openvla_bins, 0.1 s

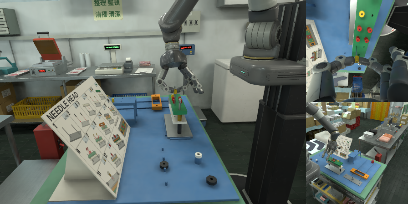R 97 -43 832, 9 99 11, 99 -9 7, 9, tips 0 -18 157, 30 100 174, 0 14 160, -30 101 174. Base. Camera 458, -3 -94 -35

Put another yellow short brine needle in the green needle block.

128 138 132 128 128 128 0 128 128 128 128 128 128 128 128 128 128 128 128 128 128 128
